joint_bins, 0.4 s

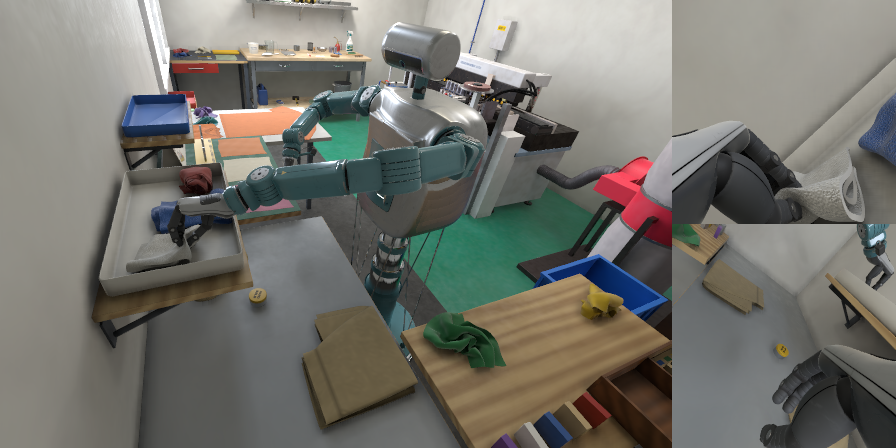R joints 42 71 -63 120 80 -37 -21, 378 -222 193, 5 9 -99, 50 86 11, 24, tips 15 27 124, 21 66 125, 4 67 125. L joints 106 27 -120 67 34 -33 89, 744 210 392, 53 0 -85, -85 0 -53, 1, tips 10 -30 123, 21 -44 123, 4 -46 125. Torso joints 426. Base. Camera 667 834 860, -35 -73 -59, -92 38 7

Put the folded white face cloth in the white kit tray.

128 128 128 128 128 128 128 64 128 128 128 128 128 128 128 128 128 132 126 119 128 169 130 102 0 128 128 128 128 128 128 128 128 128 129 128 128 128
